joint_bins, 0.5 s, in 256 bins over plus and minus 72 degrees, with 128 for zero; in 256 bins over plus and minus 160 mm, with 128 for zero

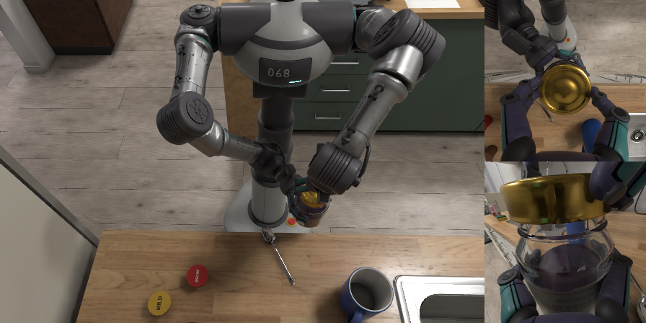R joints 88 7 43 107 147 -73 -135, 360 68 997, 76 64 -5, 65 -76 0, 58, tips 0 -35 95, 8 34 96, -8 34 96. L joints 123 0 34 70 -22 -77 -60, 352 59 1057, -31 2 -95, 7 100 0, 53, tips 0 33 96, 8 -31 97, -8 -32 97. Torso joints 413. Camera 676 -61 1629, -57 -4 -82, -3 100 -3

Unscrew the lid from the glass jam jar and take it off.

128 128 128 128 128 128 128 132 128 128 128 128 128 128 128 128 128 145 135 111 156 158 165 201 116 128 128 128 128 128 128 128 128 128 128
